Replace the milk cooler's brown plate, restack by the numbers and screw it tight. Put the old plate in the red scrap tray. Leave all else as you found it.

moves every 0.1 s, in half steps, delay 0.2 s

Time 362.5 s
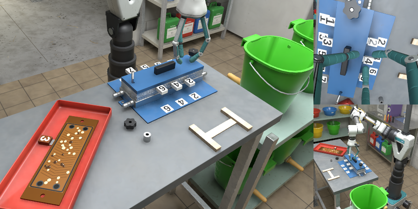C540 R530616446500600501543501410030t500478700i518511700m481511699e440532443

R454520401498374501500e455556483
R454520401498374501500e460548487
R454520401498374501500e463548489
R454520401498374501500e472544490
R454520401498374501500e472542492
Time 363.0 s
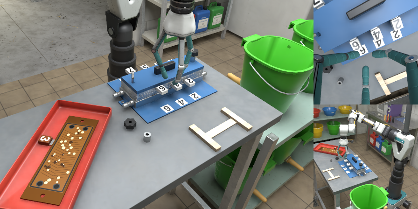C540 R520621425500600501597500476031t500478700i519511700m481511699e430543439

R452520402498376501500e479534494
R454520401498376501500e486530494
R454522401498376501500e490528495
R456526407500378500500
R461534416500388500500
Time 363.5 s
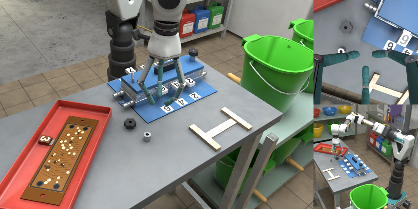C540 R510625404500600500580500559031t500478700i519511700m481511699e425551437

R471544442498420501500
R484552467497456499500
R493540490
hold
hold
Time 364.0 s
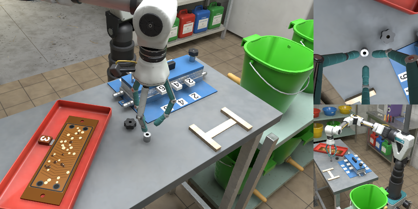C540 R504634390500600501533499595031t500478700i519511700m481511699e424557436

hold
hold
R501516502
R503534503t500503500i497499500m502499500e508506498
R503546503t500506500i496498500m504498500
R503544503i496498500
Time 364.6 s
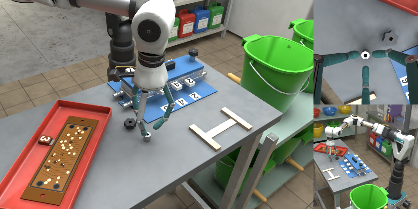C540 R504636390500600500532500595031t500478700i519511700m481511699e423558436

R501530502t500506500i496497500m504498500
R499516503t500506500i496497500m504498500
Rt500506500i496497500m504498500
Rt500502500i495498500m500500501
Rt500504498i494497498m506496498
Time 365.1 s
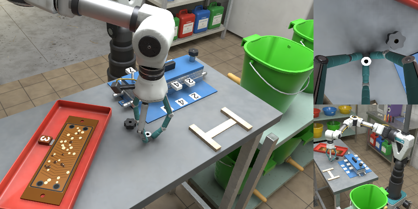C540 R504645390500600500532500595017t500486700i514508700m486508699e424560435

Rt500509496i489494495m512493495
Rm513492494
hold
R499486504m512493495
R499466504i490495496
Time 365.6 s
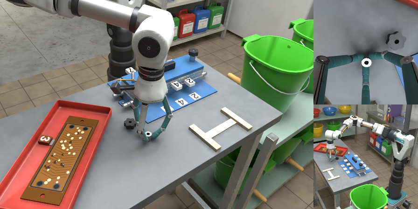C540 R504645390500600500532500595014t500489699i512506699m487508699e424560435

R498444507i489495496
R497430511
R495424518m513492495
R494422527i488494496m514492495
R488422543t500508497e480478508
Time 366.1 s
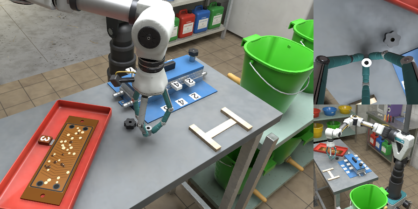C540 R504638390500600500532500595014t500489699i512507699m487508699e423559436

R482420562t500509497e468478512
R476424583i487494495m515491494e455482516
R469436602e448494516
R466446613501500502500i486494495e443502518
R464454618t500510496i485493494m517490493e440502521
